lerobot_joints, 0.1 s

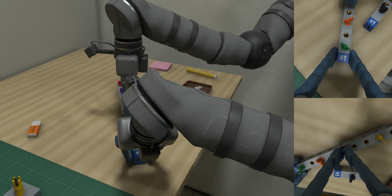R joints 46 -17 5 68 102 149 133, 630 -116 846, 0 0 -100, -20 -98 0, 5. L joints 45 13 -35 68 95 -101 -29, 624 24 820, 2 -58 -81, -100 -4 0, 24. Camera 686 507 1207, -14 -88 -46, -99 15 1
{"right_j1.pos": 45.6, "right_j2.pos": -17.1, "right_j3.pos": 5.1, "right_j4.pos": 67.9, "right_j5.pos": 102.0, "right_j6.pos": 148.9, "right_j7.pos": 132.7, "right_grip.pos": 4, "left_j1.pos": 45.4, "left_j2.pos": 12.5, "left_j3.pos": -35.1, "left_j4.pos": 68.1, "left_j5.pos": 95.2, "left_j6.pos": -100.7, "left_j7.pos": -28.6, "left_grip.pos": 19}

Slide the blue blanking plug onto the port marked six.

{"right_j1.pos": 45.6, "right_j2.pos": -17.1, "right_j3.pos": 5.1, "right_j4.pos": 67.9, "right_j5.pos": 102.0, "right_j6.pos": 149.0, "right_j7.pos": 132.6, "right_grip.pos": 0, "left_j1.pos": 45.3, "left_j2.pos": 12.6, "left_j3.pos": -35.0, "left_j4.pos": 68.2, "left_j5.pos": 95.2, "left_j6.pos": -100.7, "left_j7.pos": -28.6, "left_grip.pos": 0}
